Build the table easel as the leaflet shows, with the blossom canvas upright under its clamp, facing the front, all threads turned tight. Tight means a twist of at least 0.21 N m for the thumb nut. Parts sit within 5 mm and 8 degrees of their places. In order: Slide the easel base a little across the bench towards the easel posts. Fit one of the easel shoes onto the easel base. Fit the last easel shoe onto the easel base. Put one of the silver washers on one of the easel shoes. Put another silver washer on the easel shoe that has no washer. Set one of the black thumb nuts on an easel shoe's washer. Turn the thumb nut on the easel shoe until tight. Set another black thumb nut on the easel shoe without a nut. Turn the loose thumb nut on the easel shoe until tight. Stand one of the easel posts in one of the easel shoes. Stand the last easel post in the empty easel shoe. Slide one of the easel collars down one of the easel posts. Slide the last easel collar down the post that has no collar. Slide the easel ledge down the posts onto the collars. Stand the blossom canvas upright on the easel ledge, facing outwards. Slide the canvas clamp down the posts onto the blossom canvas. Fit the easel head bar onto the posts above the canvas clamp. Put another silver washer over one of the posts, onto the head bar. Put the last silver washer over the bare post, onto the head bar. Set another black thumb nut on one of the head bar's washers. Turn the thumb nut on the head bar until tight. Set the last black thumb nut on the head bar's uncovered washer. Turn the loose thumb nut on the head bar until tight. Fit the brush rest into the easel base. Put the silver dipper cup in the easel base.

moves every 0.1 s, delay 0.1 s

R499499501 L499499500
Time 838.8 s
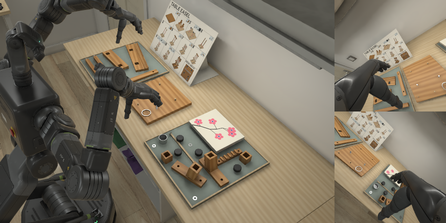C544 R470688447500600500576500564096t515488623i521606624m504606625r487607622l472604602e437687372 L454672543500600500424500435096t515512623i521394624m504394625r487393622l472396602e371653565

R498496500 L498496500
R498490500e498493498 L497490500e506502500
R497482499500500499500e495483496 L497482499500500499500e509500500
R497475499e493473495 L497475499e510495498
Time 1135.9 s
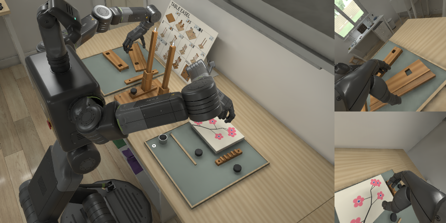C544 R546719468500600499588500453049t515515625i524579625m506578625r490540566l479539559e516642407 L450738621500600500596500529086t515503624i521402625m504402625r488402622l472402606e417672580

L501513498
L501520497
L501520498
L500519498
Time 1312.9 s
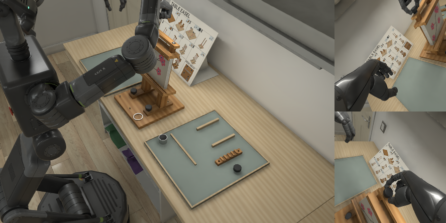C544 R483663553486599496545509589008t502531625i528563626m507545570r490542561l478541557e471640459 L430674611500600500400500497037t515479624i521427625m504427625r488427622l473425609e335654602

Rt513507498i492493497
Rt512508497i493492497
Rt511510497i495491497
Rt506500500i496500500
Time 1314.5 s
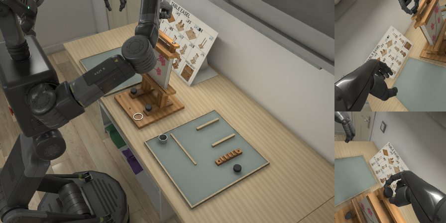C544 R482664553486599496545509589004t499534624i531561625m507545570r490542561l478541557e471640459 L430674611500600500400500497037t515479624i521427625m504427625r488427622l473425609e335654602

Rt510504500i494494498
Rt511504499i493494498
Rt512505498i492494497
Rt513506498i492494497
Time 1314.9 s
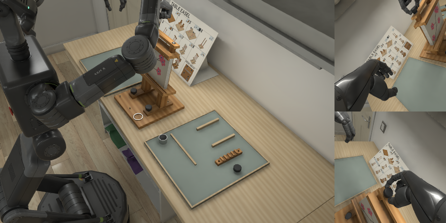C544 R483663553486599496545509589009t503531624i527563625m507545570r490542561l478541557e471640459 L430674611500600500400500497037t515479624i521427625m504427625r488427622l473425609e335654602

Rt513508498i493493497
Rt512509497i494491497
hold
Rt504499500i497501500
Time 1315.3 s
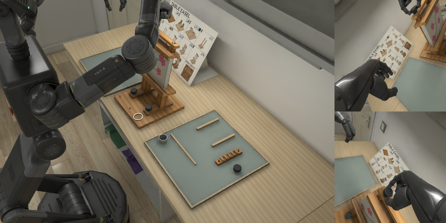C544 R483664553486599496545510589015t513527624i518567625m507545570r490542561l478541557e471640459 L430674611500600500400500498037t515479624i521427625m504427625r488427622l473425609e335654602

Rt502496500i498504500
Rt501496500i499505500
Rt495498500i505503500
Rt487502500i513499500
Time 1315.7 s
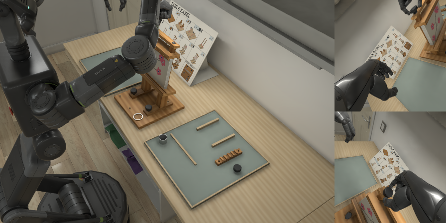C544 R482664553486599496545509589020t517523624i514571625m507545570r490542561l478541557e471640459 L430674611500600500400500497037t515479624i521427625m504427625r488427622l473425609e335654602

Rt482506500i517493500
Rt485508500i514492500
Rt494509499i505491499
Rt503510499i497490498
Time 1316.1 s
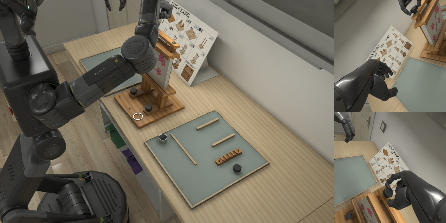C544 R482663553487599496545509589014t499527624i532566625m507545570r490542561l478541557e471640459 L430674611500600500400500497037t515479624i521427625m504427625r488427622l473425609e335654602

Rt508511499i494489498
Rt509506500i495492498
Ri495494498
Rt509505500i494494498
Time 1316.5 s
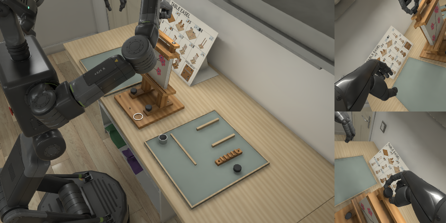C544 R483663553487599496545509589004t500534624i532560625m507545570r490542561l478541557e471640459 L430674611500600500400500497037t515479624i521427625m504427625r488427622l473425609e335654602

Rt510505499i493495497
Rt512505498i492494497
Rt513505498i492494497
Rt513507498i492493498
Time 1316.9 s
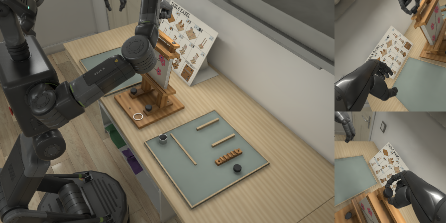C544 R483664553486599496545509589010t504530624i527564625m507545570r490542561l478541557e471640459 L430674611500600500400500497037t515479624i521427625m504427625r488427622l473425609e335654602

Rt512509498i493492498
Rt510510498i495491498
Rt505500500i496500500
Rt503497499i498503499
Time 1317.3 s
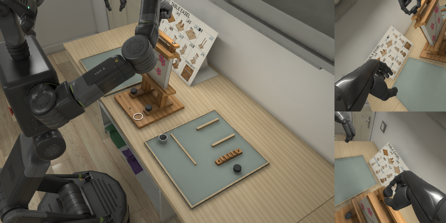C544 R483663553486599496545510589015t514527624i517568626m507545570r490542561l478541557e471640459 L430674611500600500400500498037t515479624i521427625m504427625r488427622l473425609e335654602

Rt502495499i499504499
Rt498497500i502503500
Rt490499500i510500500
Rt483505500i516495500
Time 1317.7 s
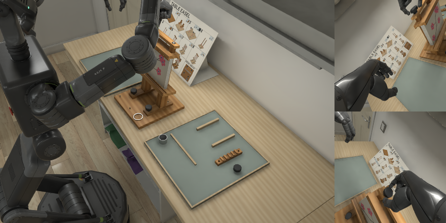C544 R482664553486599496545509589021t517522624i515572625m507545570r490542561l478541557e471640459 L430674611500600500400500497037t515479624i521427625m504427625r488427622l473425609e335654602

Rt483508500i516492500
Rt490509500i508492500
Rt500510500i500491499
Rt507511499i495490498
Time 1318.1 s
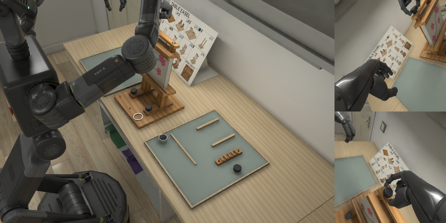C544 R482663553487599496545509589013t498527624i533566625m507545570r490542561l478541557e471640459 L430674611500600500400500497037t515479624i521427625m504427625r488427622l473425609e335654602

Rt508510499i494490497
Rt509505500i495493498
R499499498i494494498
Rt510504499i493494497
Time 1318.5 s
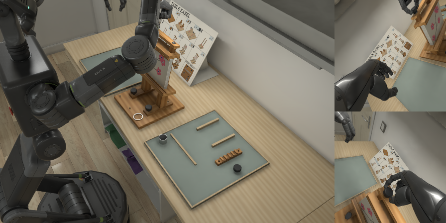C544 R482664553486599496545509589004t500534624i531561625m507545570r490542561l478541557e471640459 L430674611500600500400500497037t515479624i521427625m504427625r488427622l473425609e335654602

Rt511505498i492494497
Rt512505498i492494497
Rt513507498i492493498
Rt513508498i493492498
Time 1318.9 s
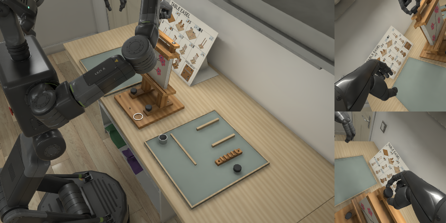C544 R482664553487599496545509589011t505529624i524565625m507545570r490542561l478541557e471640459 L430674611500600500400500497037t515479624i521427625m504427625r488427622l473425609e335654602

Rt511509498i494491498
Rt509510497
Rt504498500i498501500
Rt502495500i499504500
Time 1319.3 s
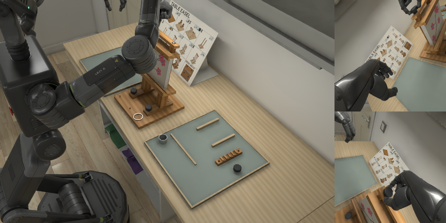C544 R482664553486599496545509589015t516526624i515568626m507545570r490542561l478541557e471640459 L430674611500600500400500498037t515479624i521427625m504427625r488427622l473425609e335654602

Rt500496500i501504500
Rt493498499i507502499
Rt485503499i514498499
Rt482507500i517493500
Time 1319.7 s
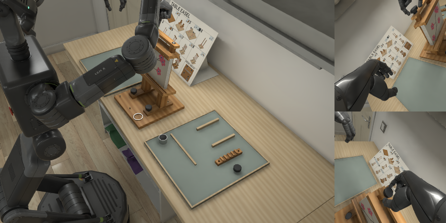C544 R482664553486599496545509589021t515522624i517571625m507545570r490542561l478541557e471640459 L430674611500600500400500497037t515479624i521427625m504427625r488427622l473425609e335654602

Rt487509500i512492500
Rt496509500i504491499
Rt504510499i496490498
Rt508510500i493490498
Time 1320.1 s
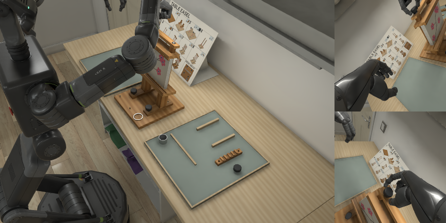C544 R482664553487599496545509589008t498531624i534563625m507545570r490542561l478541557e471640459 L430674611500600500400500497037t515479624i521427625m504427625r488427622l473425609e335654602

Rt508506500
Rt509505500i495494498
Rt510505499i494494497
Rt511505499i493495498
